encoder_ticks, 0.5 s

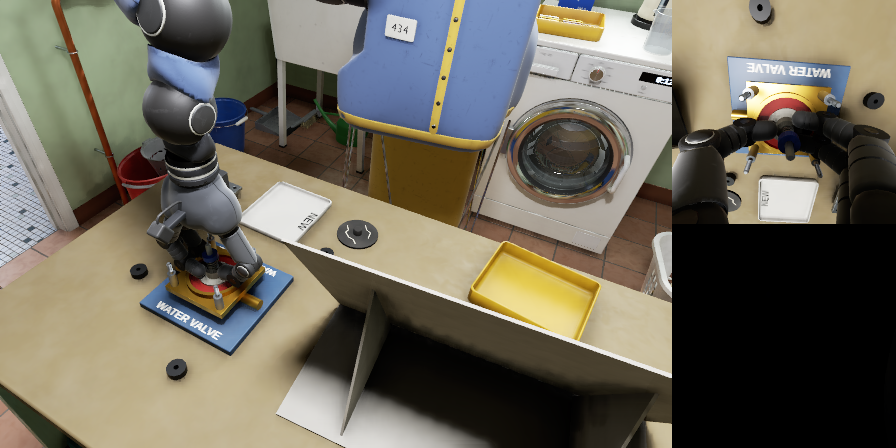R joints 119 32 -121 110 -68 18 -98, 724 -156 51, -1 0 -100, -12 -99 0, 15, tips 0 -19 158, 15 18 160, -15 19 159. Torso joints 581. Camera 1090 161 552, -71 -25 -66, -36 93 3
3406,2408,666,3304,1277,2254,936,15,0,-19,158,15,18,160,-15,19,159,581

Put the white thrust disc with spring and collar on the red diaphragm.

3406,2409,666,3304,1277,2253,936,19,0,-22,158,15,21,160,-15,22,160,581
